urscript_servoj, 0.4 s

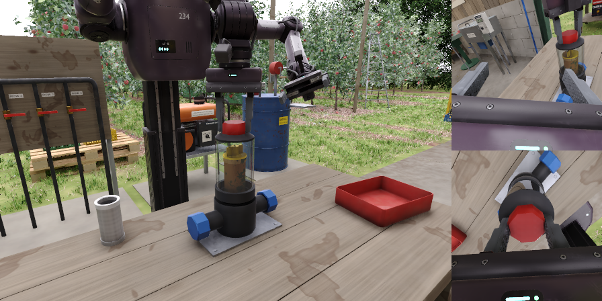R joints 116 -1 -130 76 -57 34 25, 545 -4 253, -1 -1 -100, -61 -79 1, 48. L joints 21 96 -62 121 24 21 -132, 487 242 313, 68 -72 -14, -70 -60 -39, 110. Torso joints 806. Base. Camera 1039 -282 362, -85 44 -28, 46 89 -2
servoj([2.0233, -0.0088, -2.2651, 1.3278, -0.9911, 0.5982, 0.4378]) # right
rq_move(143) # right
servoj([0.3708, 1.6668, -1.0761, 2.1072, 0.4124, 0.3719, -2.3096]) # left
rq_move(0) # left
set_torso([0.806])
set_base([0.000, 0.000, 0.0000])

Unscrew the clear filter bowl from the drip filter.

servoj([2.0368, 0.0003, -2.2641, 1.3408, -0.9866, 0.6013, -0.3926]) # right
rq_move(165) # right
servoj([0.3704, 1.6686, -1.0771, 2.1083, 0.4146, 0.3724, -2.3097]) # left
set_base([0.000, 0.000, -0.0001])
